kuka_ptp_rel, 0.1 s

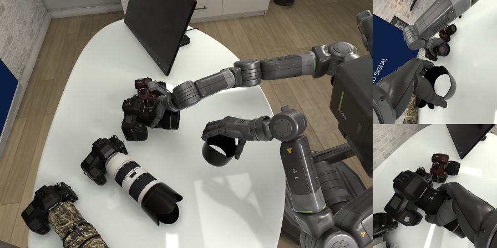R joints 100 7 -57 50 25 -97 134, 796 -157 841, 58 21 -79, -1 -97 -26, 68, tips 18 11 125, 19 96 125, 2 94 125, -14 88 122, -28 103 103. L joints 93 25 -50 111 50 -88 17, 585 36 916, 37 6 -93, -66 71 -22, 96, tips 14 11 123, 21 -106 124, 4 -100 126, -12 -96 122, -28 -98 105. Torso joints 105. Camera 721 435 1564, -5 -60 -79, -99 14 -5

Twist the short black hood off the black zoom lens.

R: PTP_REL {A1 -1.22, A2 0.28, A3 0.11, A4 0.51, A5 -0.58, A6 0.54, A7 0.40}
R: GRIP(53.3)
L: PTP_REL {A1 -0.74, A2 -0.19, A3 0.20, A4 -2.41, A5 2.44, A6 -0.80, A7 -0.03}
L: GRIP(84.0)
